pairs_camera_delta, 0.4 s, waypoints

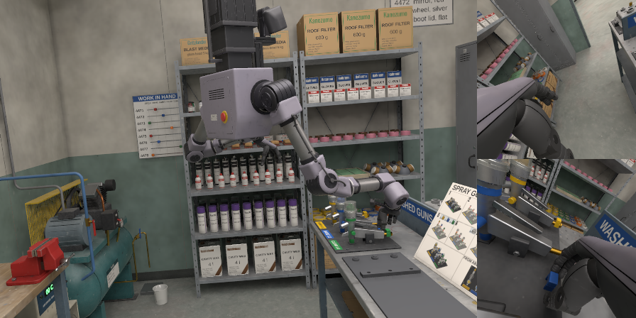R 601 299 1628, -7 97 25, 26 -22 94, 34, tips 15 22 125, 23 72 126, 5 70 125, -11 41 64, -27 39 57. L 175 19 2084, 8 99 13, -86 13 -50, 96, tips 15 12 123, 26 -105 124, 5 -106 125, -16 -106 122, -40 -102 103. Base. Camera 583, -8 -99 -13

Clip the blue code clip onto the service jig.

R: position x=-1 y=-1 z=+1 rotation rx=-1.4 ry=-1.2 rz=-1.7 grip=+1 thumb thumb_x=+0 thumb_y=+0 thumb_z=+0 index index_x=+0 index_y=-1 index_z=+0 middle middle_x=+0 middle_y=+1 middle_z=+0 ring ring_x=+0 ring_y=+0 ring_z=+2 little little_x=+0 little_y=+0 little_z=+1 | L: position x=+0 y=+0 z=+0 | base forward=+0 left=+0 turn_left=+0.0
